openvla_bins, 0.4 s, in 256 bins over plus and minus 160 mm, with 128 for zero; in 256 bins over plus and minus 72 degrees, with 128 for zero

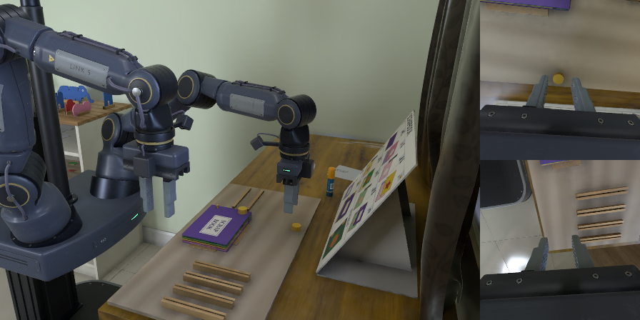R -150 88 755, -2 94 35, 91 16 -38, 36. L 121 104 964, -1 94 35, 36 -33 87, 36. Base. Camera 510, 1 -94 -35

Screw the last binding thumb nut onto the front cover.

128 128 128 128 128 128 83 130 132 128 128 128 128 83 128 128 128
